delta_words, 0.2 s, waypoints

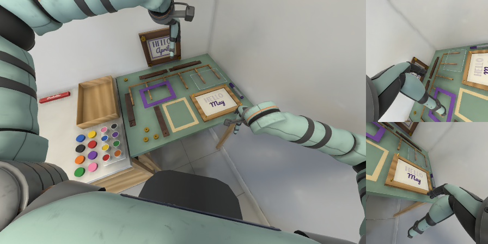R 214 444 261, 0 100 -1, 26 1 96, 81, tips 13 -10 103, 18 89 104, 3 90 105. L -33 233 440, 0 100 0, -18 0 -98, 81, tips 13 10 103, 18 -89 104, 3 -90 105. Base. Head 10 53. Camera 571, -2 86 51, 100 2 0

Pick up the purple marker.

R left 1 up 1t500500500i500500500m500500500 L near 1 B505493506
